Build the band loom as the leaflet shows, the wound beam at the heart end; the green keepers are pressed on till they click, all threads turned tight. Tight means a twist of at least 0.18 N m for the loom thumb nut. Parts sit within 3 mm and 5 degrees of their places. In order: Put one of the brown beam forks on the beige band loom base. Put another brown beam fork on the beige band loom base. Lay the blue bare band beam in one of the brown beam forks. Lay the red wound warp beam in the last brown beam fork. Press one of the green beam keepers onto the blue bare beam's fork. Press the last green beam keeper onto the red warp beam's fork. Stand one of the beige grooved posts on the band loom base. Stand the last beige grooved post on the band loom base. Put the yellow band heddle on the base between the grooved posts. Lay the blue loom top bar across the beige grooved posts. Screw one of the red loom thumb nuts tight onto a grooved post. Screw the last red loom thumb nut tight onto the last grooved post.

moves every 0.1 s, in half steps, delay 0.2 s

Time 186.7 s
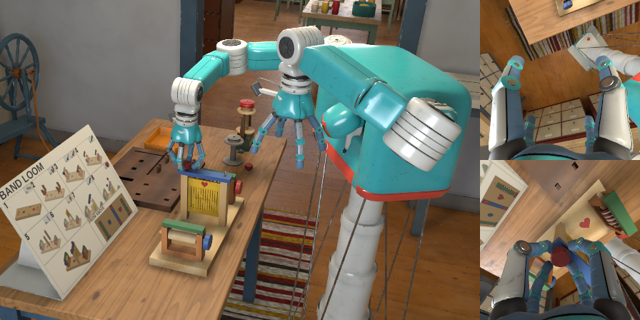C527 R473679585500600501599500485036t500475623i525500623m500525623r475500623e499620651 L532621500500600500478500598126t500573623i573500623m500427623r427500623e576586448

Re498492504
R496500500
hold
Rt500504500i497500500m500496500r504500500
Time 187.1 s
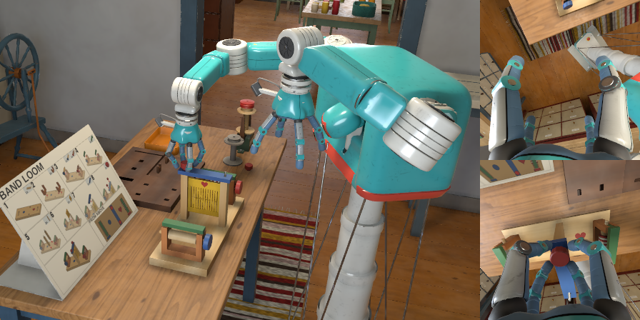C527 R473679585500600500594500533036t500475623i525500623m500525623r475500623e499619651 L532621500500600500478500598126t500573623i573500623m500427623r427500623e576586448

Ri496500500r505500500
Rt500504500m500495500r505500500
Rt500505500i496500500m500495500r505500500
Ri496500500m500496500r504500500
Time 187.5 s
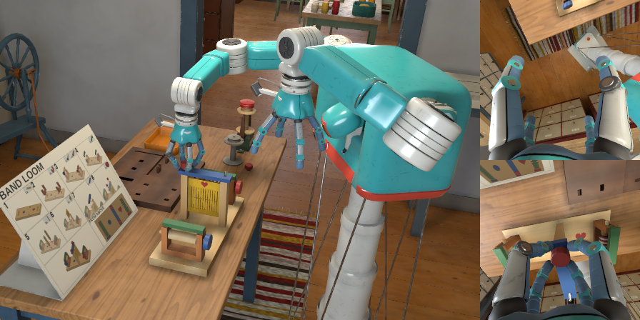C527 R473679585500600500594500533032t500478623i523500623m500523623r477500623e499619651 L532621500500600500478500598126t500573623i573500623m500427623r427500623e576586448

Rt500500499i499500500m500499500r501500500
Rt500511494i484500492m500483491r517500491
Rt500521487i471500481m500469479r531500479
R496500502500504500500t500525484i466500474m500465473r535500473
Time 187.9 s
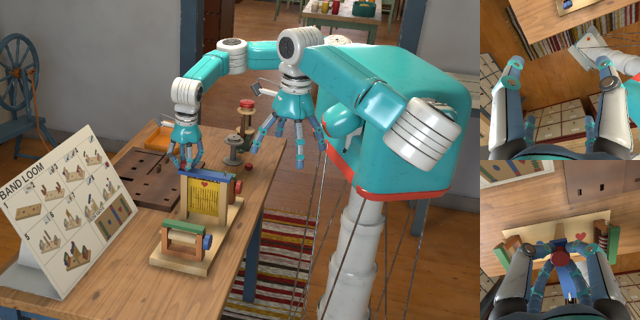C527 R473679585500600500594500533026t500481623i520500623m500520624r480500624e499619651 L532621500500600500478500598126t500573623i573500623m500427623r427500623e576586448

R498500502500522500500t500526482i464500472m500464471r536500471
R498500502500546500500t500526482i464500471m500463470r536500470
R496500500500576500500t500527481i463500470m500462468r537500468
R496500500498598500500i463500469e498498502
